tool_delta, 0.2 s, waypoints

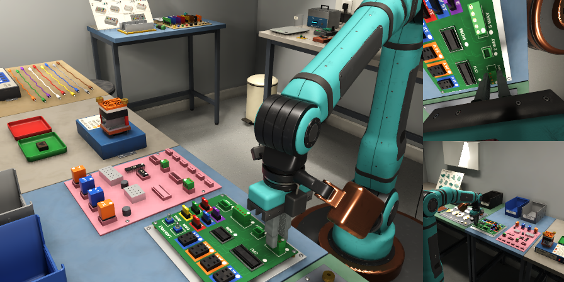R 119 475 558, 0 100 0, 82 0 58, 16. Camera 512, 0 45 89, 100 0 0

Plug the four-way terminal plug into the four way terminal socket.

R500499498501501500510
